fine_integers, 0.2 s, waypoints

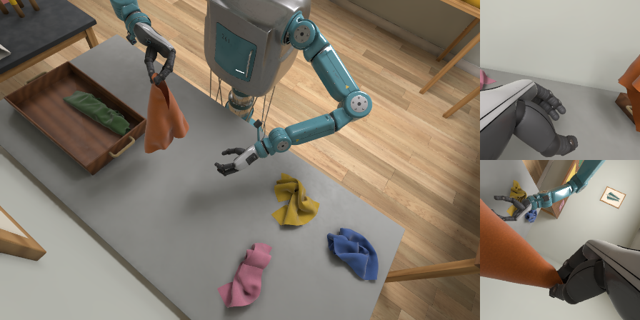R 580 62 1269, 77 54 -34, -57 82 0, 0, tips 12 38 125, 20 46 124, 4 47 125. L 510 246 950, 21 -79 -58, -97 -26 0, 40, tips 15 -20 124, 21 -75 125, 4 -74 125. Base. Camera 895 493 1792, -44 -20 -87, -59 80 12
57952,6204,126883,-5877,18510,4061,0,1164,3794,12462,2038,4561,12386,354,4680,12536,51004,24614,95009,18904,-14462,9799,3991,1483,-1953,12409,2142,-7466,12502,370,-7420,12482,0,0,0

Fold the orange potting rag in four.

57943,6206,126879,-5875,18511,4064,42,1678,5393,11927,1967,3818,12029,463,4235,12284,51010,24599,95019,18903,-14463,9798,4008,1495,-1928,12411,2137,-7465,12481,373,-7428,12478,-8,21,0
